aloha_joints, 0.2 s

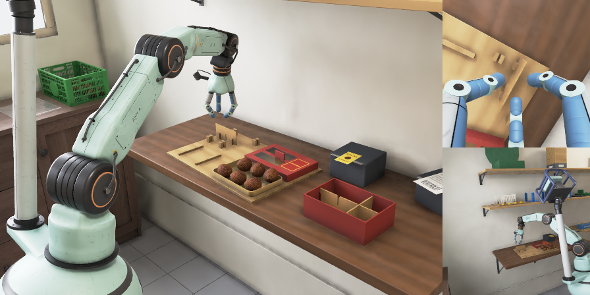R joints -21 39 53 7 71 24, 592 267 112, 4 21 -98, 100 -10 2, 34, tips 0 -26 146, 22 13 146, -22 12 146. Torso joints 138. Base. Camera -412 -925 675, 59 70 -41, 75 -66 -5
[-0.359, 0.676, 0.928, 0.118, 1.241, 0.412, 0.24, 0.000, -0.026, 0.146, 0.022, 0.013, 0.146, -0.022, 0.012, 0.146, 0.138, 0.000, 0.000, 0.000]

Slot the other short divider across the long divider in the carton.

[-0.358, 0.764, 0.823, 0.135, 1.276, 0.387, 0.24, 0.000, -0.025, 0.146, 0.022, 0.013, 0.146, -0.021, 0.012, 0.146, 0.138, 0.000, 0.000, 0.000]
